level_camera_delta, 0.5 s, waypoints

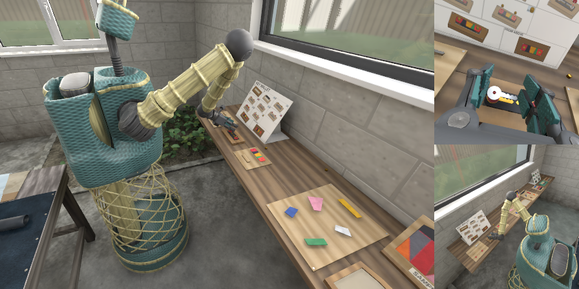R 105 659 1170, 76 59 29, 36 0 -93, 55. Base. Camera 733, 1 57 82, 100 -1 0

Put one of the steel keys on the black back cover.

R500513499500500500498 B500500500
